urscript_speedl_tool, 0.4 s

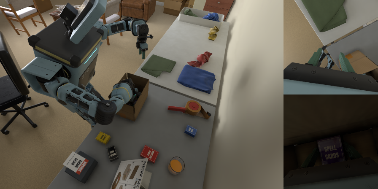R -10 883 617, 35 93 -14, -38 0 -92, 82. L 21 673 954, 1 100 0, 38 -1 -93, 57. Base. Camera 905, 2 78 63, 100 -3 0

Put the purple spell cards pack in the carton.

speedl(in_tool([0.062, -0.003, -0.152, 0.00, 0.00, 0.00]), a=5) # right
rq_move(64) # right
speedl(in_tool([0.000, 0.000, 0.000, 0.00, 0.00, 0.00]), a=5) # left
rq_move(123) # left
set_base([0.000, 0.000, 0.000])
